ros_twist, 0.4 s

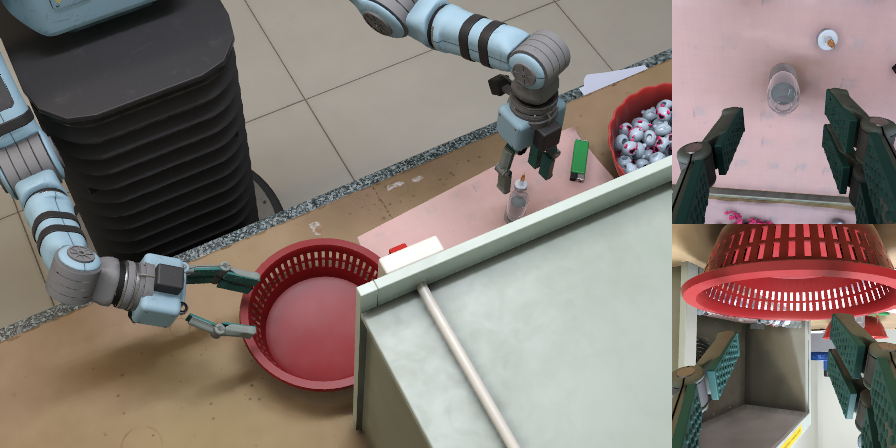R 523 -2 121, 37 81 -45, -91 41 0, 62. L 507 459 122, 10 1 -99, -9 100 0, 55. Camera 1103 -139 1304, -46 22 -86, 44 90 -1

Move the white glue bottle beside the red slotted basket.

right_twist: {linear: {x: -0.001, y: 0.000, z: -0.004}, angular: {x: 0.00, y: 0.00, z: 0.00}}
right_gripper: {position: 0.062}
left_twist: {linear: {x: 0.000, y: 0.001, z: -0.006}, angular: {x: 0.00, y: 0.00, z: 0.00}}
left_gripper: {position: 0.055}
